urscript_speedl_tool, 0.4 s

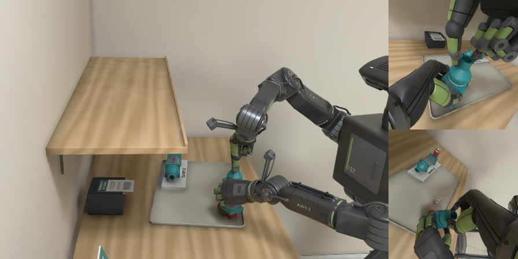R 151 590 1181, -1 100 0, -2 0 100, 9, tips 16 30 124, 16 63 125, 6 45 63, -10 43 56, -22 42 51. L 152 679 1181, 5 63 77, 99 3 -10, 40, tips 16 -18 124, 22 -72 126, 3 -74 125, -12 -70 122, -28 -68 109. Base. Camera 1597, 2 37 93, 100 -4 0

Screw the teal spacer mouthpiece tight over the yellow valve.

speedl(in_tool([-0.002, 0.001, 0.000, 0.00, 0.00, -0.17]), a=5) # right
rq_move(211) # right
set_thumb([-0.001, -0.041, 0.008]) # right
set_index([-0.004, 0.038, 0.008]) # right
set_middle([0.000, 0.000, 0.003]) # right
set_ring([0.001, 0.000, 0.003]) # right
set_little([0.000, 0.000, 0.000]) # right
speedl(in_tool([0.000, 0.000, 0.000, 0.00, 0.00, 0.00]), a=5) # left
rq_move(188) # left
set_thumb([0.000, 0.000, 0.000]) # left
set_index([0.000, 0.000, 0.000]) # left
set_middle([0.000, 0.000, 0.000]) # left
set_ring([0.000, 0.000, 0.000]) # left
set_little([0.000, 0.000, 0.000]) # left
set_base([0.000, 0.000, 0.000])
